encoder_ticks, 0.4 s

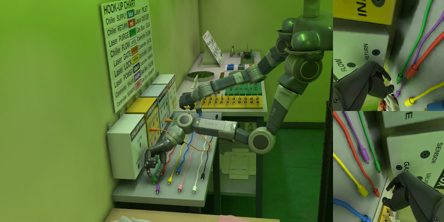R joints 46 53 -89 74 -6 -70 32, 605 -365 49, 5 -71 -70, 100 1 6, 10, tips 15 29 124, 15 64 125, 6 44 75, -10 40 66, -21 39 60. L joints 17 32 -30 65 -36 -64 11, 622 348 41, -2 71 -70, -100 -8 -6, 4, tips 15 -33 124, 15 -61 126, 6 -43 74, -10 -40 66, -22 -39 59. Torso joints 647. Base. Camera 266 1499 730, 23 -91 -34, -97 -21 -8
2574,2646,1033,2893,1979,1252,2412,10,15,29,124,15,64,125,6,44,75,-10,40,66,-21,39,60,2238,2414,1709,2790,1633,1315,2176,4,15,-33,124,15,-61,126,6,-43,74,-10,-40,66,-22,-39,59,647,0,0,2048

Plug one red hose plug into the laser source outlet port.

2571,2632,1027,2873,1962,1269,2427,10,15,29,125,15,64,126,6,44,74,-10,40,66,-21,39,60,2232,2430,1718,2711,1605,1336,2247,0,15,-38,123,16,-54,124,6,-44,74,-10,-40,65,-22,-39,59,647,0,0,2048
